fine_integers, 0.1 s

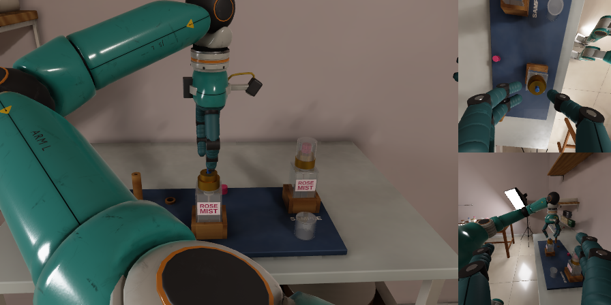R 456 -84 322, -14 99 -7, 99 14 2, 126, tips 0 -75 146, 12 74 147, -12 74 147. L 511 303 164, 0 1 -100, -96 -27 0, 40, tips 0 29 145, 12 -28 147, -12 -28 147. Base. Camera -45 196 430, 90 12 -42, 14 -99 2
45603,-8375,32183,-11378,-13427,-10899,12610,0,-7490,14558,1151,7363,14674,-1151,7363,14674,51078,30270,16353,-25000,18947,103,3968,0,2869,14510,1151,-2845,14676,-1151,-2774,14665,0,0,0

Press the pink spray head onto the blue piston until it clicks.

45607,-8395,32177,-11378,-13425,-10899,12610,0,-7487,14560,1152,7360,14675,-1151,7360,14675,54657,30107,15753,-26967,15826,19,3089,0,2508,14509,1152,-2385,14676,-1151,-2312,14663,6,7,0
